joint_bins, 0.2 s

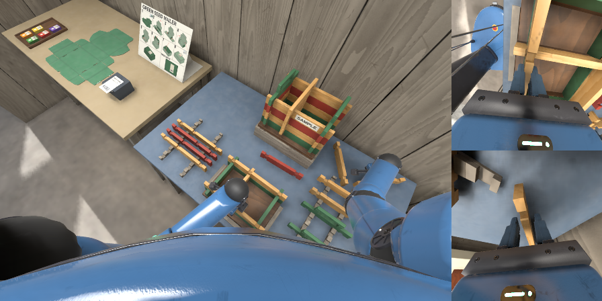R joints 49 28 45 -13 -58 42, 407 -657 35, 2 -31 -95, 100 7 0, 33. L joints -51 -6 103 0 -97 -78, 281 -33 100, 1 0 -100, 77 -64 0, 14. Torso joints 800. Base. Head 0 62. Camera 95 -1 927, 47 0 -88, 0 -100 0

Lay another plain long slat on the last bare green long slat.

128 129 126 128 129 128 88 128 128 126 128 129 128 0 128 128 128 128 128 128
